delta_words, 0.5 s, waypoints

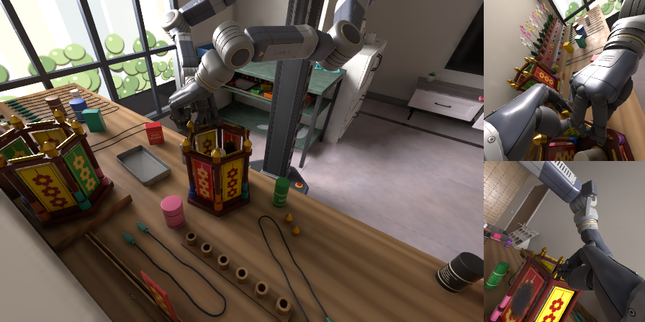R -69 328 561, 30 65 -70, 12 -75 -65, 0, tips 15 56 120, 26 49 125, 4 54 125, -10 43 56, -22 42 51. L -124 319 526, 0 100 0, 99 0 -13, 9, tips 16 -34 124, 24 -57 126, 6 -58 125, -10 -40 61, -21 -40 55. Base. Camera 1307, 3 64 77, 100 -4 0

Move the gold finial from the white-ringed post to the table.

R left 2 down 6 away 1 tipaway 1 cw 1t502512494i494488495m501487493r500500501l500500500 L up 14 tipaway 0 close 9t502476491i497513495m500510495r500499497l500500498 B500500500
